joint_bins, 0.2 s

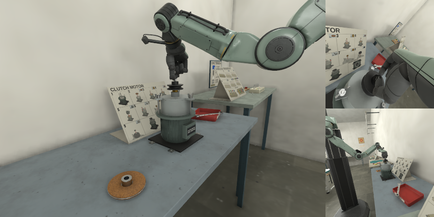R joints -89 36 83 -46 -108 67, 240 615 292, 10 1 -99, 99 4 10, 4, tips 22 37 128, 24 69 130, 8 52 87, -13 48 76. Torso joints 705. Base. Camera -434 366 337, 88 42 -24, 42 -91 -4

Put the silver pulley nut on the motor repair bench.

134 110 160 148 155 77 0 129 130 127 129 126 127 128 128 126 128 128 127 128 128 128 128
